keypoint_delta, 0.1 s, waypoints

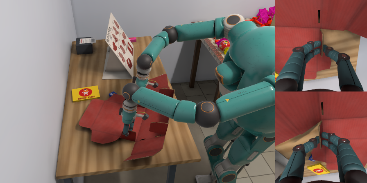R 6 854 1016, -10 99 6, -24 4 -97, 0, tips 0 -8 145, 12 8 146, -12 8 146. L -50 854 780, -10 100 0, -23 -2 -97, 0, tips 0 8 145, 12 -8 146, -12 -7 146. Base. Camera 915, 0 62 78, 100 0 0

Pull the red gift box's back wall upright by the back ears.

R500500500t500514493i500488495m500490496 L500500500500499500500499500t500485492i500510495m500510496 B500500500
